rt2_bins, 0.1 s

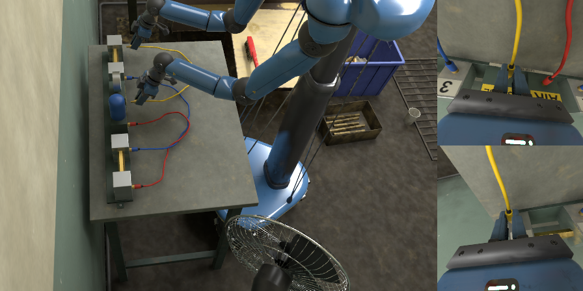R 574 -352 62, 41 0 -91, 0 100 0, 14. L 574 -49 61, 42 0 -91, 0 100 0, 14. Base. Camera 598 1066 1439, -18 -53 -83, -98 16 11

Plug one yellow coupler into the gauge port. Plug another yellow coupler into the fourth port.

0 131 132 127 128 128 128 255 131 125 127 128 128 128 255 128 128 128
